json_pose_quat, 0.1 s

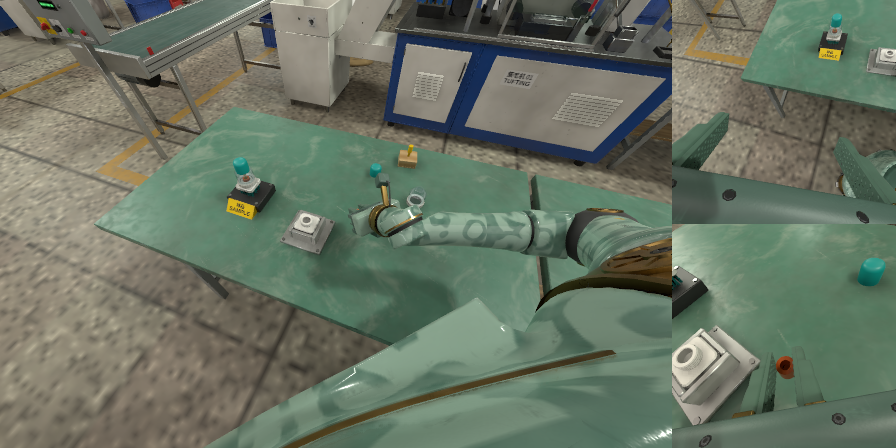R 477 -261 79, 79 2 -61, 3 -100 1, 18. L 341 354 428, 65 -21 -73, -59 -74 -32, 110. Base. Head -26 54. Camera 126 -31 583, 53 -25 -81, -43 -90 0
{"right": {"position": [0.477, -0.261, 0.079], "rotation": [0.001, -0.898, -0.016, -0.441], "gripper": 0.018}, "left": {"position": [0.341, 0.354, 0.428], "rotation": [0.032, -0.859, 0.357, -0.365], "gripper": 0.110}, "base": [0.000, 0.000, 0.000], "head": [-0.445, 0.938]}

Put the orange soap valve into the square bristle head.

{"right": {"position": [0.488, -0.214, 0.091], "rotation": [0.039, -0.893, -0.085, -0.441], "gripper": 0.010}}
